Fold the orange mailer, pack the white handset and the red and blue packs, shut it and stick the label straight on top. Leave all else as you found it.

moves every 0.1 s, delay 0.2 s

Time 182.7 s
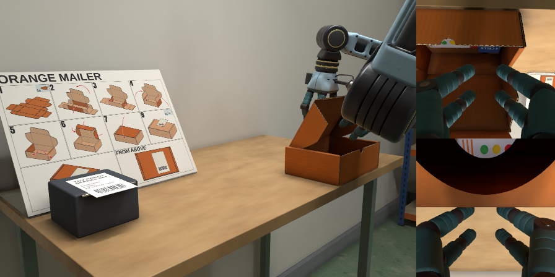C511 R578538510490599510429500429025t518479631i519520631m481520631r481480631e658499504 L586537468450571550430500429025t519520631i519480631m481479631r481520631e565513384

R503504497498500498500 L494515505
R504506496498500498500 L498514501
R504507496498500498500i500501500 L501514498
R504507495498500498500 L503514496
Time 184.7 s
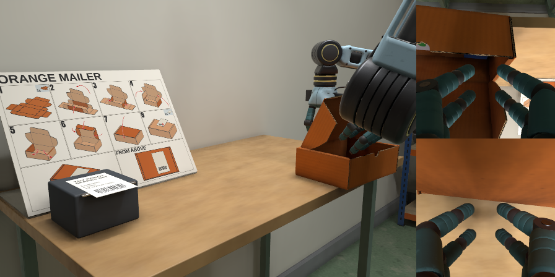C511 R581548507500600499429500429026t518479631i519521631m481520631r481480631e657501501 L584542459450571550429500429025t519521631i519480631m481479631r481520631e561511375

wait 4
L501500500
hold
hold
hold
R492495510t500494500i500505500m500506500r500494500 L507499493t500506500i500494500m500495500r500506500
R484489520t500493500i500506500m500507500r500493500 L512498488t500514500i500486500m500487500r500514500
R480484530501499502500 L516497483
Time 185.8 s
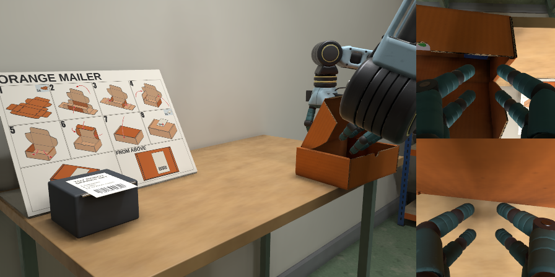C511 R581548507500600499429500429026t518479631i519521631m481520631r481480631e657501501 L584542459450571550429500429025t519521631i519480631m481479631r481520631e561511375

R485482534501495503500i500503500 L516496482
R499480539501484507500 L517497483
R515478545500474511500 L517498484500500499500
R527476549500466513500 L518500487499501499500
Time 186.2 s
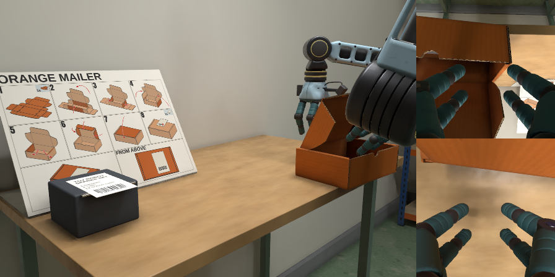C511 R575544515499600500430499428038t518472631i519526631m481527631r481473631e651496504 L588542455450571550429500429050t519534631i519467631m481468632r481533631e563512373

R532476549500463515500 L518503491498502498500
R533477544501462515500 L519507495496503497500
R534478538501461515500 L518510499495504496500
R535480529501461515500 L517513503494505495500
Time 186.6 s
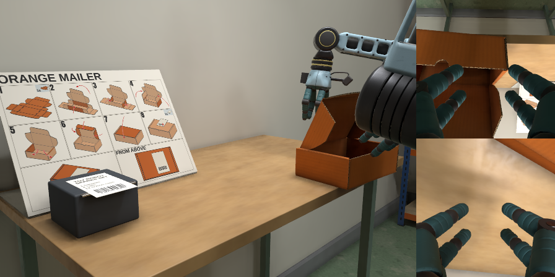C511 R582536531486599497460491409039t518472631i519527631m481527631r481473631e662492512 L594541450451572550428500430052t519534631i519466631m481467631r481534631e565513372

R536481522500461515500 L517515506494506494500
R537483516500461514500 L516516508494505494500
R538483514500461514500 L515516508494505494500
R538484512501463514500 L513515509495503495500
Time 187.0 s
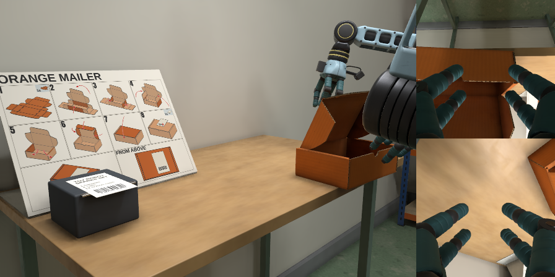C511 R593530542471595488507489401039t518472631i519527631m481527631r481473631e677488516 L600546451458577547425499434052t519534631i519466631m481466631r481534631e568514373

R539484510500465514500 L511514509495503495500
R541484502500473511500 L510514510496502496500
R545484493500483509500 L508514510496501496500
R549485481501497506500 L508514511497501497500
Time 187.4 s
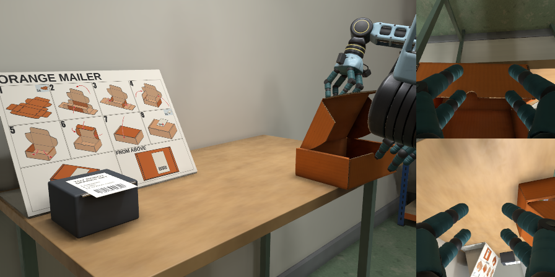C511 R606524547464590474550495414039t518472631i519527631m481527631r481473631e688485518 L605551454465583544422500437052t519534631i519466631m481466631r481534631e571516377

R551486473500506503500e568474482 L507513510497500497500
R537489475500507500500 L505509506
R519494484499504499500
L500501500
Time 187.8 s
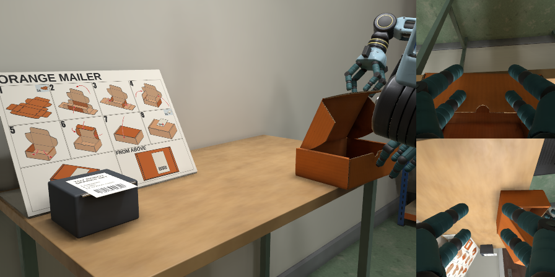C511 R622519543459587471559501419039t518472631i519527631m481527631r481473631e707479514 L608557458468586540421500438052t519534631i519466631m481466631r481534631e574516380

hold
hold
L495499504
R501499498 L491499510e494497509
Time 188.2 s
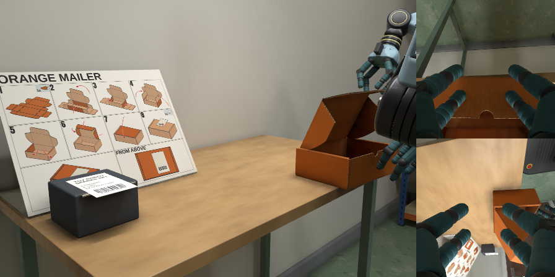C511 R627517539459587472556500417039t518472631i519527631m481527631r481473631e713475512 L609558459469587539422500438052t519534631i519466631m481466631r481534631e575517381

L486500515500498500500
L485500518500497500500
L485500519500496500500
R499499498500501501500 L486499520500496500500
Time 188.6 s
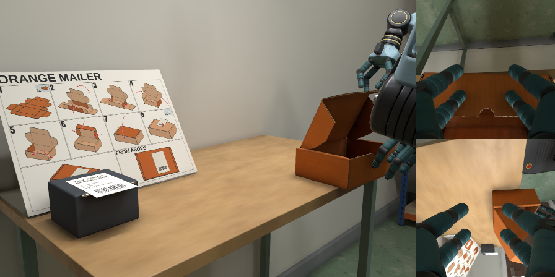C511 R627517539459587472556500417039t518472631i519527631m481527631r481473631e713475512 L607558461469587539422500438052t519534631i519466631m481466631r481534631e573516383

R497499492500507503500 L486499520500496500500
R493499486500514505500 L486499520501496500500
R490499480500519506500 L486499520501496500500
R488498478500520506500 L486498516501497500500m500499499
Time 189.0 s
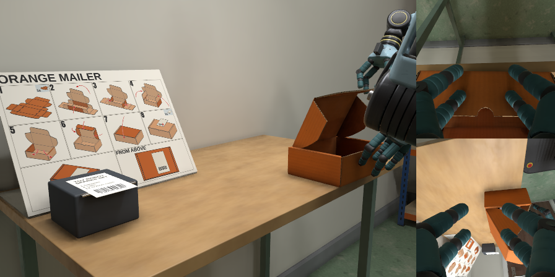C511 R627518539458586472555500417039t518472631i519527631m481527631r481473631e714475512 L602558468467587537424500435052t519534631i519466631m481466631r481534631e574515388

R488498478500520507500 L489493497
R488498478500520507500 L491487475501500501500
R488498478500521507500 L488481461502502503500
R489498477500521507500 L482477457504505506500
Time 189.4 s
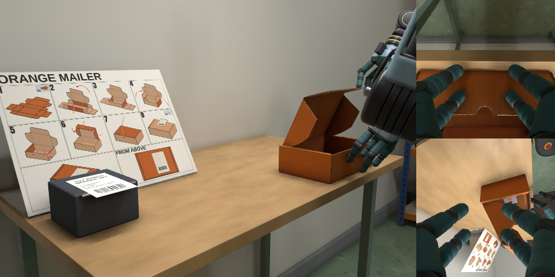C511 R623517533446583484534504406039t518472631i519527631m481527631r481473631e721471508 L597557475466587536427500431052t519534631i519466631m481466631r481534631e573515391

R489499478500521508500 L473473460507508509500
R488499478500520508500 L466471463508511511500m500500501
R489501479501519508500 L462470466509512512500
R490503479502516509500 L461469468509512512500
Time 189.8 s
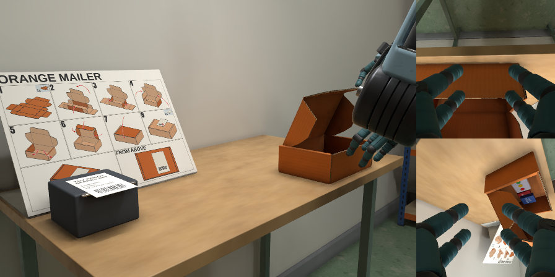C511 R618517526437578499509506401039t518472631i519527631m481527631r481473631e725475501 L591550462463583542424499435052t519534631i519466631m481465630r481534631e565513378

R492506479505513511500 L463470476510513513500
R494509479507510512500 L465471486511514514500
R496513479510507513500 L468474501512516515500
R497516481512505514500 L471475514513517516500
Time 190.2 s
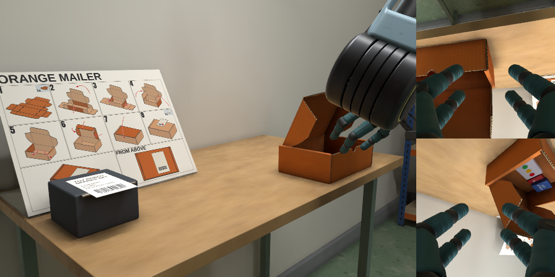C511 R614518520431571514488508401039t518472631i519527631m481527631r481473631e727483493 L578539452460572556416495447052t519534631i519466631m481465631r481534631e551503362

R499518481514502515500 L474477525514517517500
R500518482514501514500 L476479529514517517500e484479497
R501513486511500510500 L484486522510512512500
L492492511
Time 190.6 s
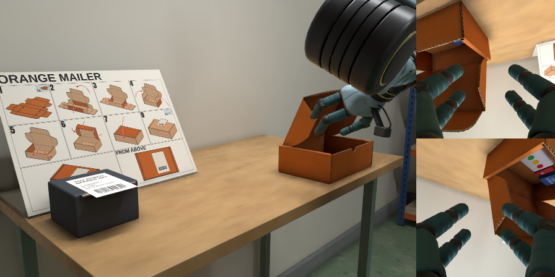C511 R613522514423558526480516403039t518472631i519527631m481527631r481473631e729491477 L568531454461558571409487460052t519534631i519466631m481465631r481534631e543492355

R501502497502500502500 L498497503502502502500
hold
hold
R502500510494505494500t500506500i500495500m500495500r500505500 L484492502493492492500t500494500i500506500m500506500r500494500
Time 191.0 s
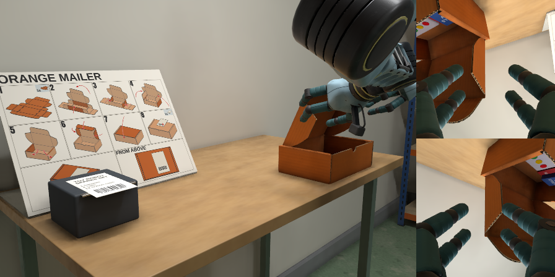C511 R613526510417546532477525406039t518472631i519527631m481527631r481473631e730493467 L563526461464545582407479470052t519534631i519466631m481465631r481534631e540489355

R503499520488511488500 L469483504486484484500t500497500i500504500m500505500r500495500
R504499529484515483500t500506500i500495500 L461476507481479478500t500487497i500520496m500521495r500480495
R504499531483516482500t500502500i500498500m500499500r500501500 L464474509479478477500t500495500i500505500m500506500r500495500
R505499532483516481500t500507498i500491497m500491498r500509498 L478471515480480478500t500496500i500504500m500504500r500496500
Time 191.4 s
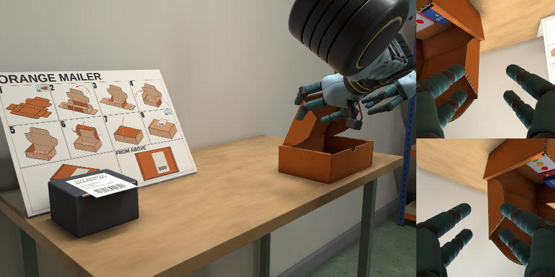C511 R613526513422552533474521406031t518477631i519524631m481524631r481476631e728494469 L558524462461552576408484464046t519531631i519469631m481469632r481531631e538488357

R505498529484515482500t500501500i500499500m500498500r500502500e465515538 L494468522482481480500t500499500i500502500m500503500r500498500
R504498521489511487500 L510466529484483482500t500487496i500520493m500521493r500480493
R503498510 L521466533485485484500t500498501i500500501m500499501r500500501
L528472534488488487500t500494499i500509498m500508498r500492498
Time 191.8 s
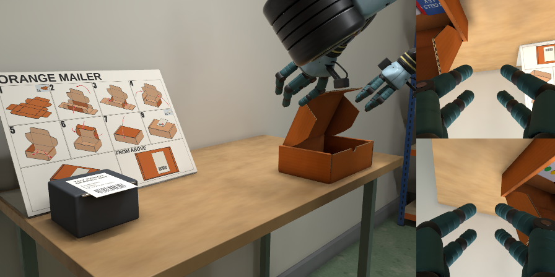C511 R615527523439571534461510408021t518482631i519519630m481520630r481480630e718500480 L549517465462575554415496447032t519525631i519477630m481477631r481523630e534486372

L531481531491491491500t500505502i500490503m500489503r500510503e513489566
L532493528495495495500e509483550
R500499498500500500500 L531502525i500492502e506480538
L526508518r500504501e506487525
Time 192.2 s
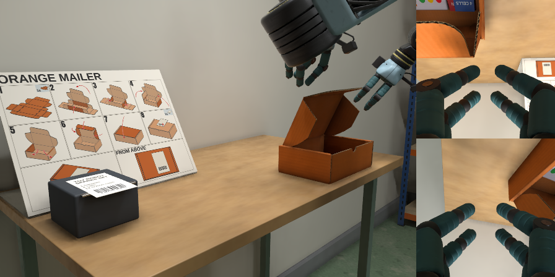C511 R616526527448579532455507411025t518480631i519521631m481520631r481479631e715502484 L557507477470589533426500433017t519518630i519485629m481485629r481515629e538485398

L519512511
L513514503
L509516498
L507514493
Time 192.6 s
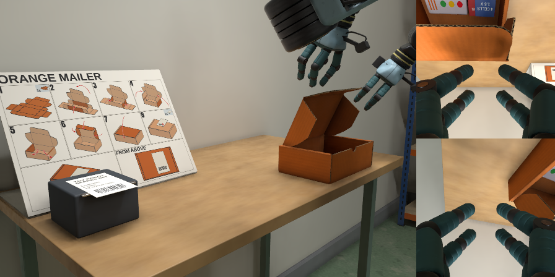C511 R616526527448579532455507411025t518480631i519521631m481520631r481479631e715502484 L566508484471591530428500431028t519522631i519478631m481478631r481522631e540480409

L508512491
L509511489
L509511489
L509511489
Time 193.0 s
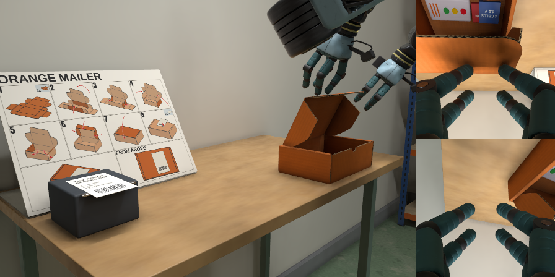C511 R616526527448579532455507411025t518480631i519521631m481520631r481479631e715502484 L570513484471590531427500431028t519522631i519478631m481477631r481522631e541483408

L509510489
L506507492t500501501i500499501
L503504495
hold
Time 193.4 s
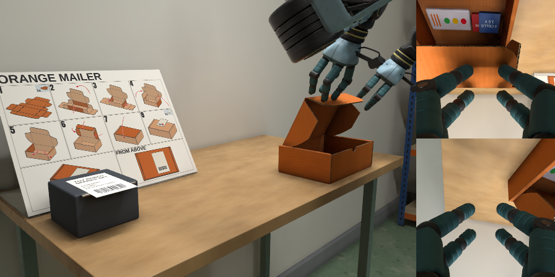C511 R616526527448579532455507411025t518480631i519521631m481520631r481479631e715502484 L572516481471591531427500431028t519522631i519478631m481477631r481522631e541485406

hold
Lt500501500
R500500498499500501500 L499499500t500505500i500496499m500496500r500504500
R497506494493501505500 L495492504
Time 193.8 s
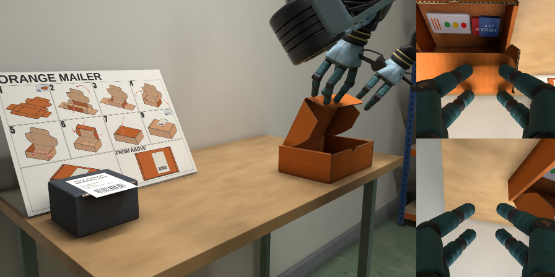C511 R616526527448579532455507411025t518480631i519521631m481520631r481479631e715502484 L573518480471591531427500431029t519523631i519477631m481477631r481522631e541486406

R494512490486502509500 L490483509t500505500i500496499m500497500
R492517487481502512500 L486477513t500504500i500499500
R492519486479502514500 L483476512
R493519486479503514500 L477479501t500501500
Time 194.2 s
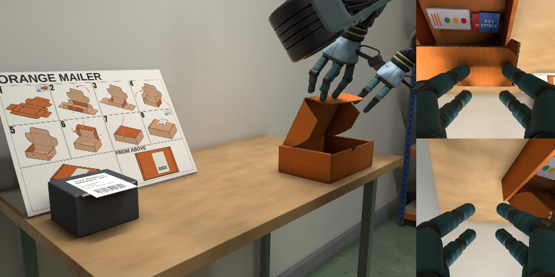C511 R615529525443578525454495411025t518480631i519521631m481520631r481479631e715502482 L571514482471591531427500431038t519527631i519473631m481474631r481526631e541484407

R493519485479503514500 L472484488t500498500
R492519485479503514500e496508483 L468491475501501501500
R492518485480502513500 L467499468503501503500t500498500
R494513490486502510500 L472513464506502507500
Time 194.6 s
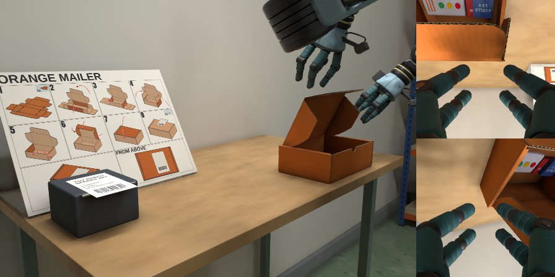C511 R612536520431572508455466418025t518480631i519521631m481521631r481479631e715504477 L564508482471591531427500431038t519528631i519474631m481474631r481526631e539481406

L480524462510503511500t500499500
L487533461512504513500
L492535461513505514500
L497534465514505514500
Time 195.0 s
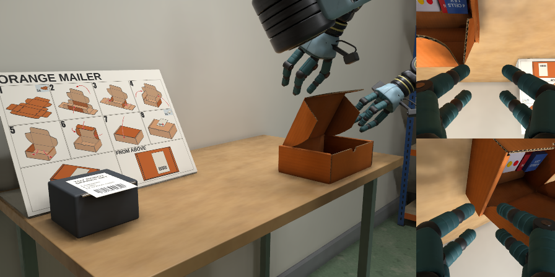C511 R609540517423564499458449425025t518480631i519521631m481521631r481479631e714506472 L554512470465585539425500433037t519527631i519474631m481474631r481526631e533481390

L505531472515506515500
L520524486517506517500
L534518499518506518500
L544512509519507519500
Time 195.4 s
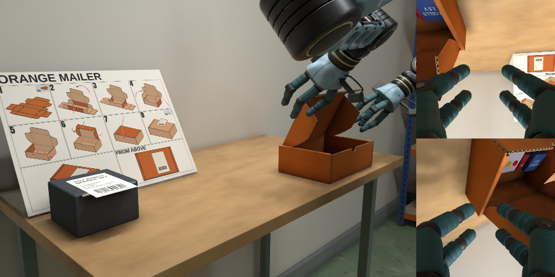C511 R609540517423564499458449425025t518480631i519521631m481521631r481479631e714506472 L552523461455572553422498437037t519526631i519474631m481474631r481526631e533484369

L546509513519506518500e523533522
L535504510514505513500
L520501505
hold
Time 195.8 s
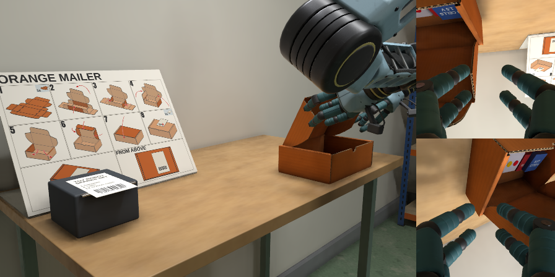C511 R609540517423564499458449425025t518480631i519521631m481521631r481479631e714506473 L566528463446545571418493443036t519526631i519474631m481474631r481526631e540494371

hold
hold
R499500497 L496503504501499501500t500495500i500504500m500505500r500495500
R498500496500499500500 L492507510
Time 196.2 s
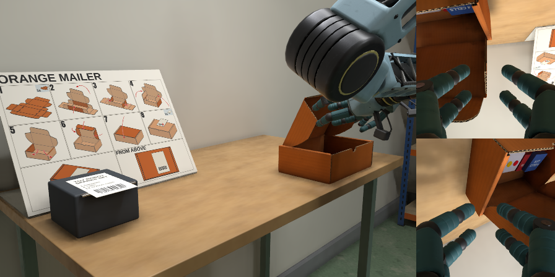C511 R609540517423564499458449425025t518480631i519521631m481521631r481479631e714506473 L569528464446541574418493444036t519526631i519474631m481474631r481526631e542497374

R497500495 L489509514501498501500t500495500i500505500m500505500
R497500495 L488509514501499500500t500495500i500504500m500505500r500496500
R497500495 L489508514t500496500i500504500m500505500r500496500
R497499494501500501500 L489508513t500499500i500502500m500501500r500498500
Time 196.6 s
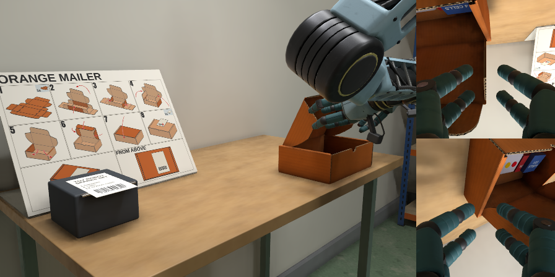C511 R609540516423564499458449425025t518480631i519521631m481521631r481479631e713507473 L567530467444539573419492443027t519521631i519478631m481479631r481522631e542497375

R497499494 L489507513t500494498i500509497m500509497r500491497
R497500495 L489507513t500499500i500502500m500501500r500498500
R498500496 L493504509t500494498i500507498m500508498r500493498
Lt500502501i500498502m500498502r500502502
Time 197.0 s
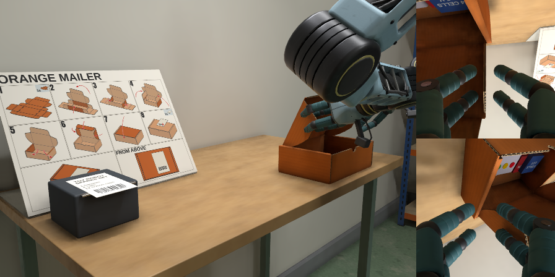C511 R608540514423564499459449425025t518480631i519521631m481521631r481479631e713507472 L563533472444539573419493442019t519517631i519482630m481483631r481518630e542497377

Lm500497501r500502501
L500500499m500496501
R500499499m500501501
Lt500495500i500505500m500505500r500496500
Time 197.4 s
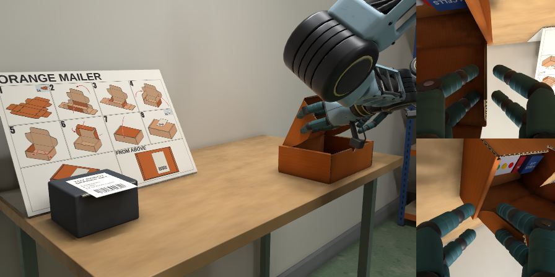C511 R607540514423564499459449425025t518480631i519521631m481520631r481479631e713507471 L561534474445539574419493442017t519517631i519484631m481484631r481516631e542497378

Lm500505500
Lt500495500i500506500
Lt500495500i500506500m500505500r500496500
Lt500495500i500506500m500505500r500496500
Lt500495500i500506500m500505500r500496500
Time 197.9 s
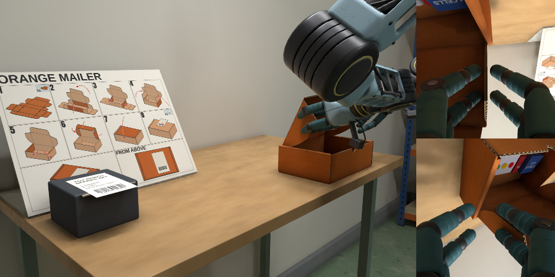C511 R607540514423564499459449425025t518480631i519521631m481520631r481479631e713507472 L561534474445539574419493442008t519512631i519488631m481487631r481513631e542497378

Rm500502500 Li500505500m500505500r500496500
Lt500500499i500501499m500505500r500496500
Lt500497499i500504498m500502499r500499500
Lt500486493i500520489m500517490r500483491
